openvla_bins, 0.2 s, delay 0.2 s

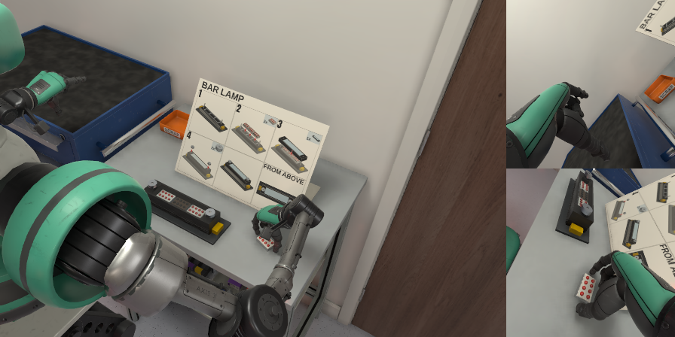R 35 191 1165, -5 74 67, -62 -54 56, 40, tips 15 8 125, 15 84 125, 6 43 68, -10 42 59, -21 40 54. L -513 -206 1220, 10 6 99, -57 82 1, 72, tips 15 12 123, 15 -106 124, 6 -44 75, -10 -40 66, -21 -39 60. Base. Camera 939, 5 -74 -67

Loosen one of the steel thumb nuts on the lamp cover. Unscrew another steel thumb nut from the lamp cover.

128 121 122 128 128 128 109 128 128 128 128 128 128 128 128 128 128 128 130 128 128 129 128 128 128 128 128 128 189 128 128 128 128 128 128 128 128 128 128 128 128 128 128 128 128 128 128
